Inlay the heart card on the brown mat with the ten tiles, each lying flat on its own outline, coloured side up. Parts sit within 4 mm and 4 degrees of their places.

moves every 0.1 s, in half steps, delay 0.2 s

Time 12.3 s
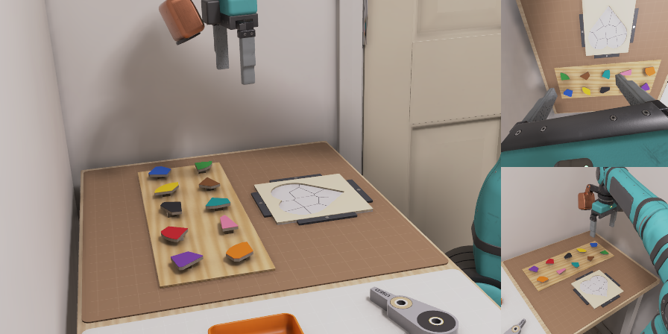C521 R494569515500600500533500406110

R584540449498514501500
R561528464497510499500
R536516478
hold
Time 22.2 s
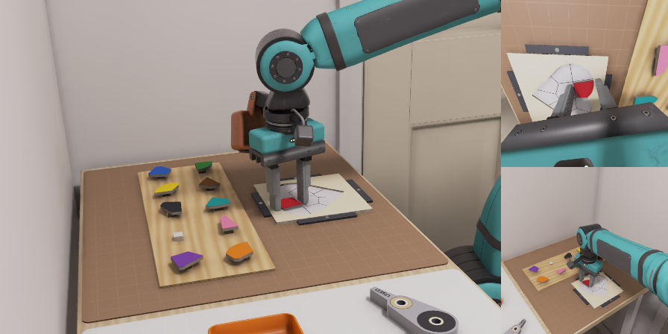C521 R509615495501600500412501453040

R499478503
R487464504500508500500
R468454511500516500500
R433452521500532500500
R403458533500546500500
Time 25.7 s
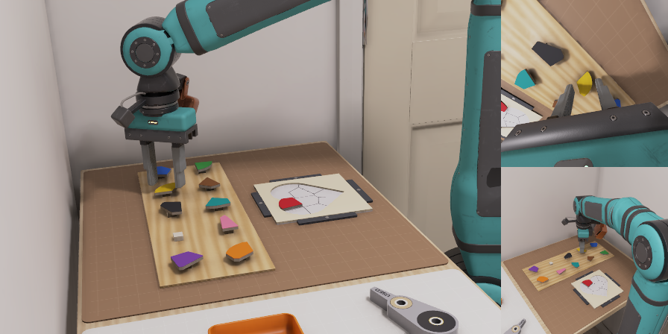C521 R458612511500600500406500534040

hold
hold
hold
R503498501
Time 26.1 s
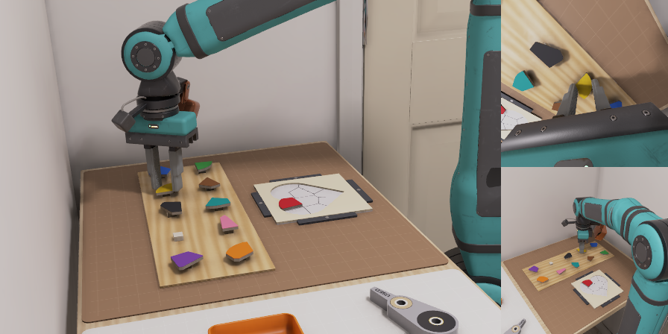C521 R458612511500600500406500535028

R503492501500500500497
R504484500
R516472501501502502500
R536462501501506502500
R568462503501514502500
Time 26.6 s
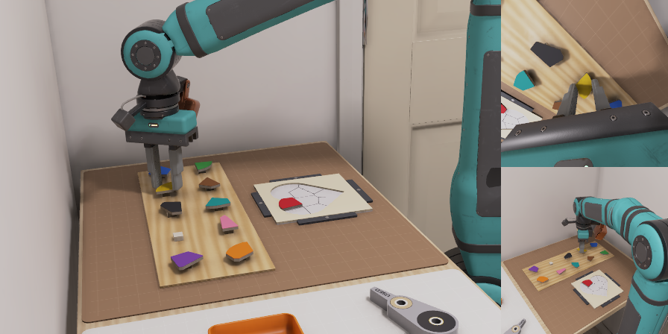C521 R458611511501600500406501535028

R597466504500520500500
R630478507500526500500
R650492508500532500500
R664514510500534500500
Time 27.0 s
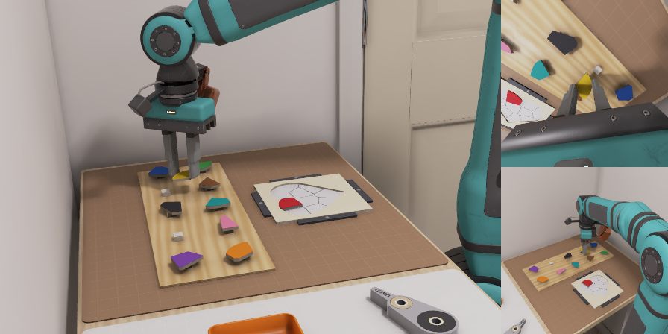C521 R470606512500600500410500543028

R666532509500534500500
R652538507500532500500
R630534507499528498500
R596524505499520498500
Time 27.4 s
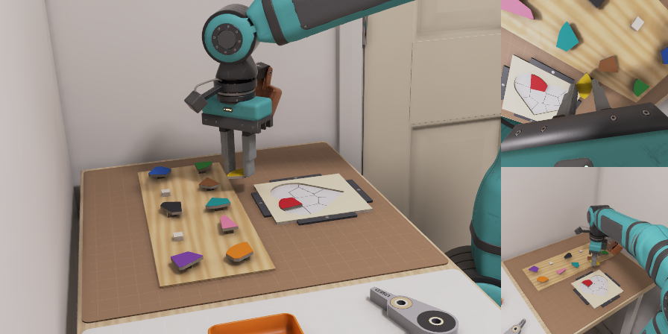C521 R495609513499600500419499558028

R564514505499514498500
R537506502
hold
hold
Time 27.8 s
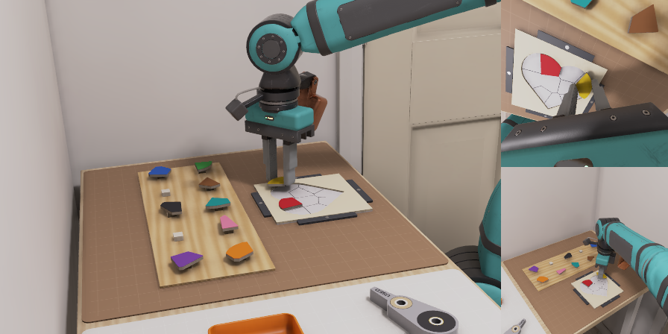C521 R508612514500600500425500566028

hold
R501498502
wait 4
R499500503
hold
hold
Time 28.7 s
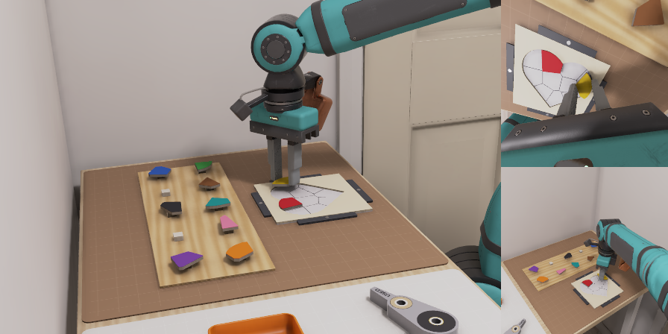C521 R508612514500600500425500566028

R501498502
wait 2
R502500499502504499500
R503500496503508501500
R503502496
R503504496
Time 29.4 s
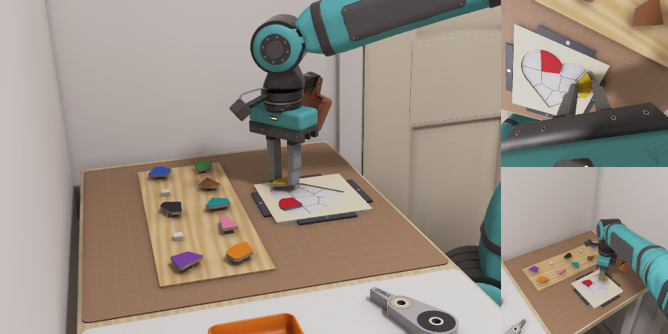C521 R508612514500600500425500567028

R502506499
R500508500
R500508500
R501508502
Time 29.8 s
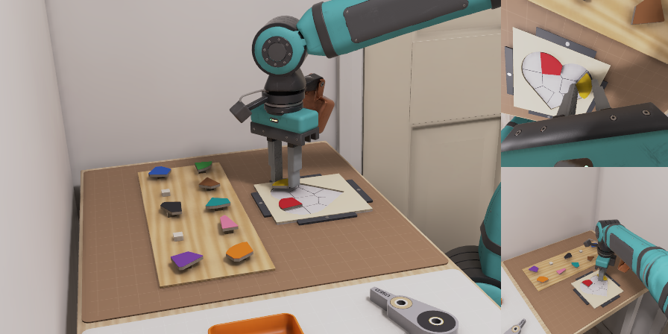C521 R508613514500600501427499569028

R499506503
R498502505
hold
R500498504500500500505
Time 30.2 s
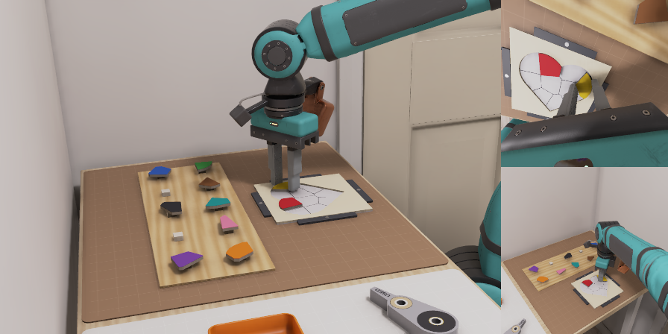C521 R508615514500600501427499569028

hold
hold
hold
hold
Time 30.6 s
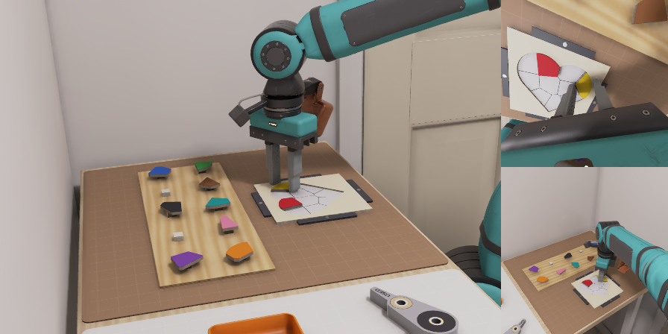C521 R508615514500600501427499569033

R500490500
R499480498500498500500
R485464487500492500500
R466454474500480500516
R429456450500464500500
R397466429500448500500
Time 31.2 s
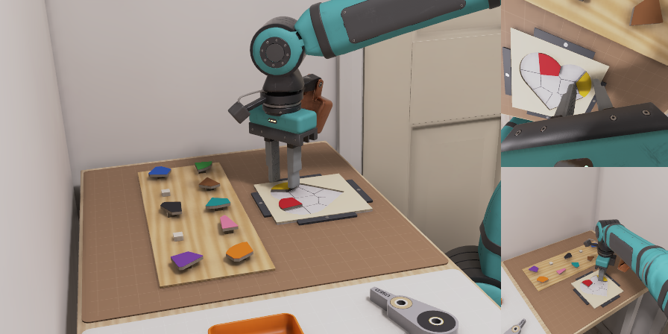C521 R507612513500600501426499567033

R380484416499438498500
R381498413497438499500
R405504430497450499500
R434504450498466501500
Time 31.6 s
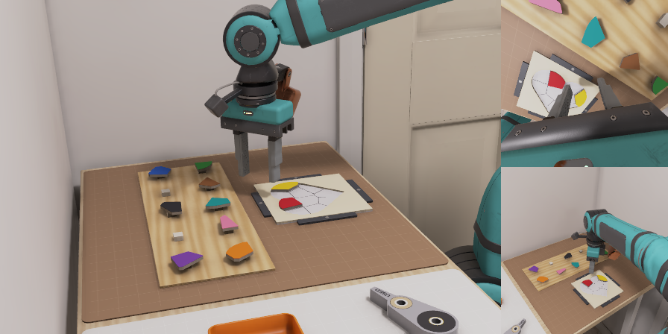C521 R490607502500600501409500542049

R465500473498480501500
R485498487
hold
hold
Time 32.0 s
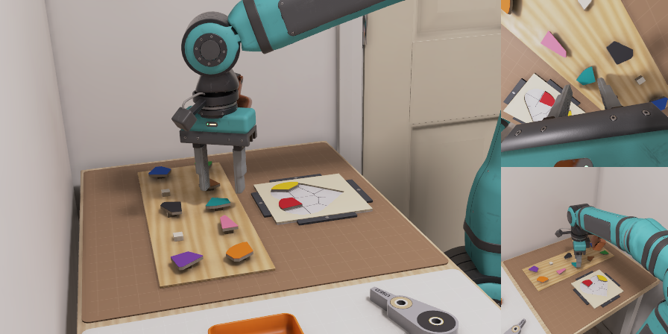C521 R481607495500600501404500528049

hold
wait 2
R500506500
R502514499
R502522499
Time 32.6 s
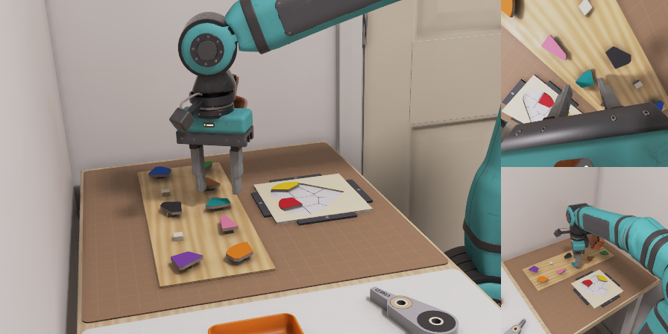C521 R481608495500600500404500527049

R502524499499500503500
R502520499
R502514499
R500508500
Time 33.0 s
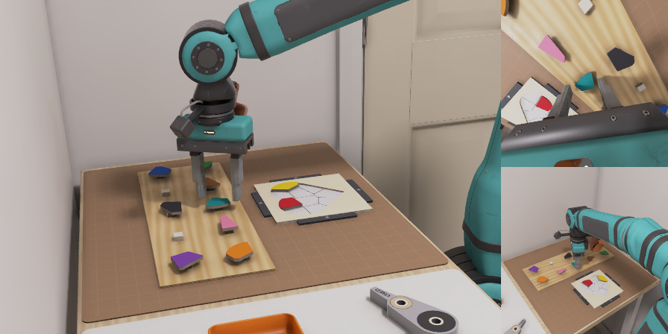C521 R481612495500600500404500527049

R500504500500500500485
hold
hold
R503498501500500500497
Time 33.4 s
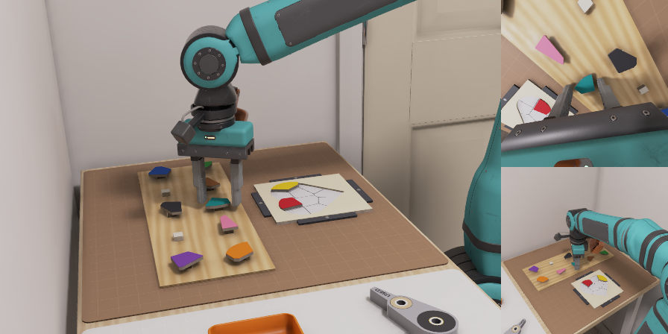C521 R481613495499600500404499527035

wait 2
R502498499
R502492499
R504484500500498500500
R518472500500492500500
R538464500500484500500
R570464498500470500500
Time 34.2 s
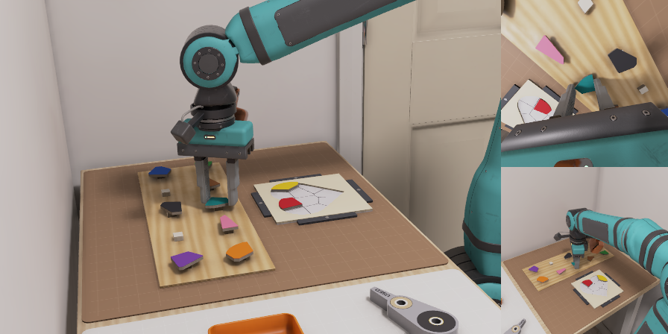C521 R481612495500600500404500527035

R603472497500454500500
R635496495500440500500
R656520496500430500500
R651532496500432500500
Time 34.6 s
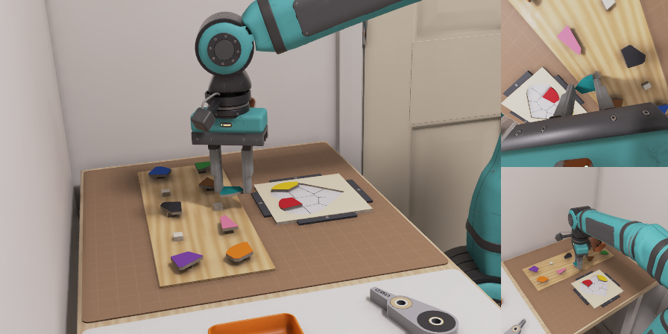C521 R491607494500600500401500511035

R633534496500440500500
R598524497499456498500
R566514499499470498500
R536506501
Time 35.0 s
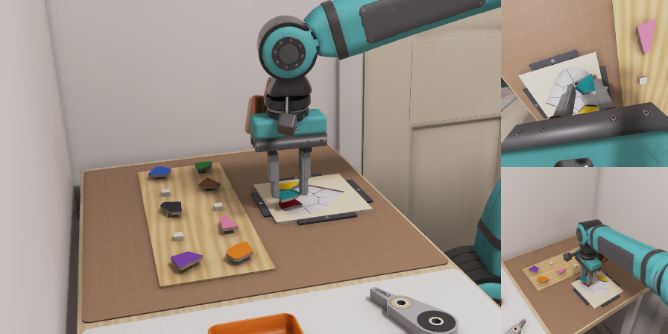C521 R513611494499600500403499476035

R516500501500492500500
hold
hold
hold
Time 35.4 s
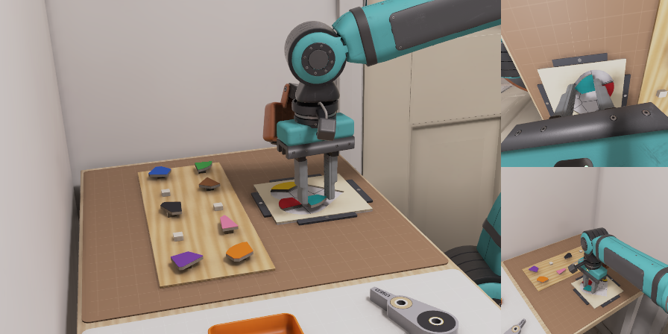C521 R520612493500600500406500467035

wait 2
R502502499
R502504499502500499500
R502508499
R502510499
R500510500
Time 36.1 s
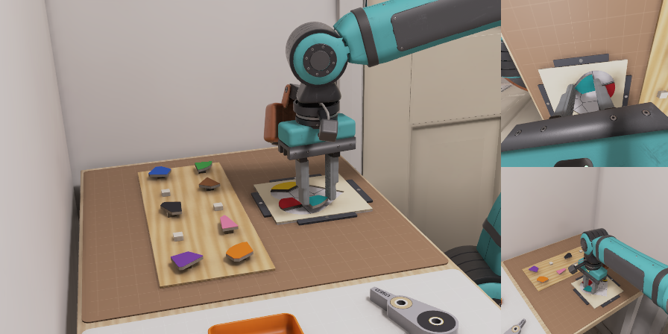C521 R520613493500600501406500466035

R500508500
R500506500
R502502499
hold
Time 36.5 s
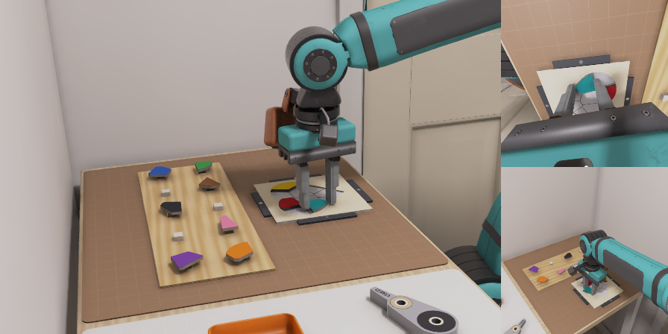C521 R520615493500600501406500466035

R502500499500500500504
hold
R500498500
R500490500
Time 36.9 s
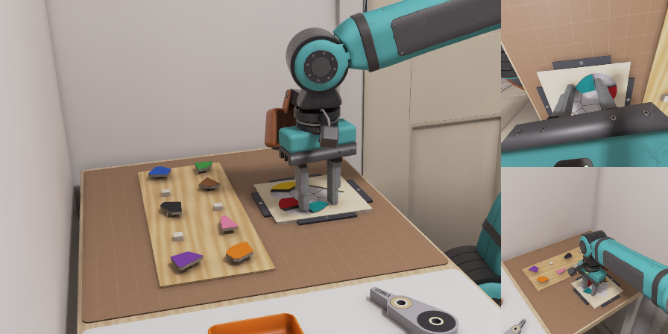C521 R520615493500600501406500466039

R497478499
R486464494
R468454484500496500497
R440454467499492498500
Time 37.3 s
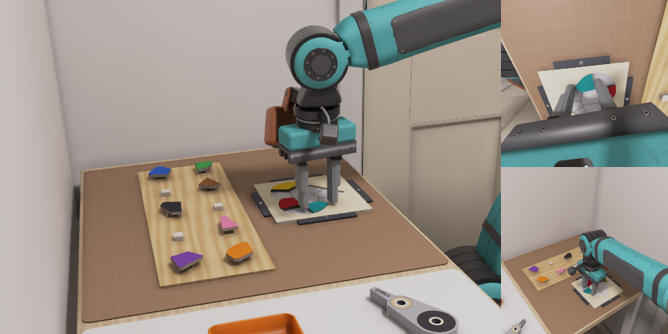C521 R520612493500600501406500467039

R410460450499488498500
R380478431499486498500
R363494422498484501500
R365506423498484501500
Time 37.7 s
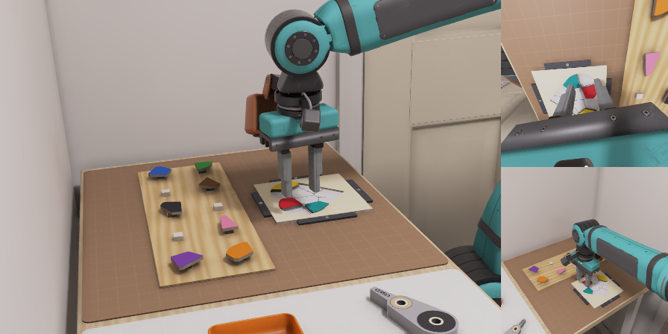C521 R506606485501600501408501461036

R380510431498486501500
R411508449498490501500
R442504466
R469500482
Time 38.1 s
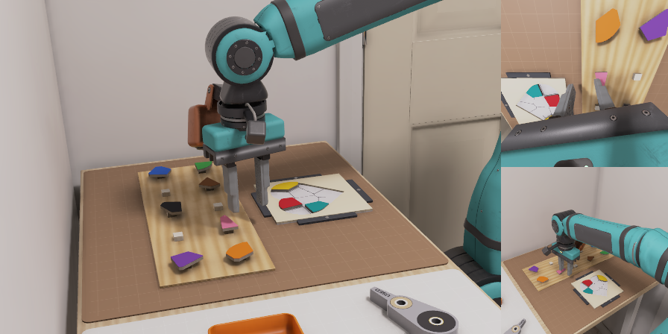C521 R489607475501600501411501455036

hold
hold
hold
hold
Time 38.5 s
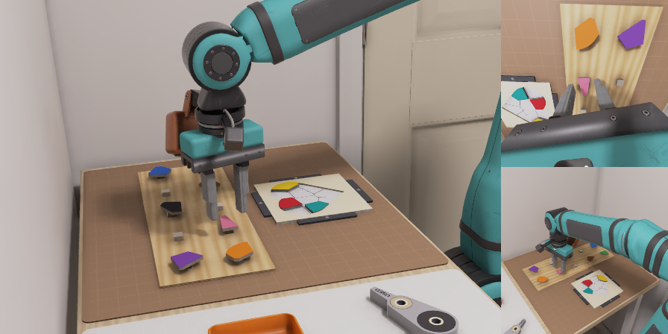C521 R485608473500600500411500454036

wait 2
R503506501500498500500
R503514501
R503520501501498502500
R503522501
R500518500
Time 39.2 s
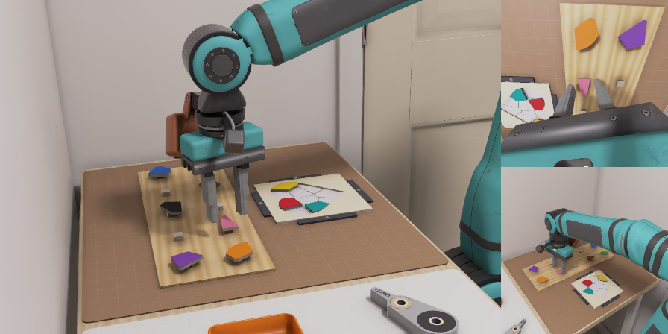C521 R485610473500600500412500453036

R500514500
hold
R503504501500500500484
R503502501
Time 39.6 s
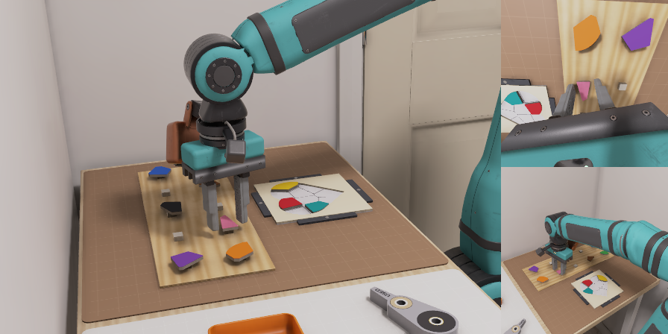C521 R485612473500600500412500453035

hold
hold
hold
R503492501
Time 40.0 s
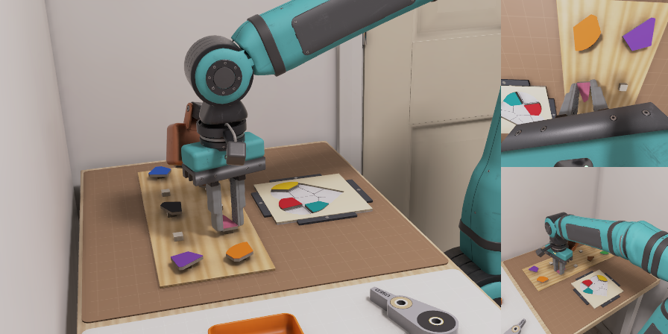C521 R485612473500600500412500453023

R504484503
R512472512500496500500
R526464525500490500500
R546464549500480500500
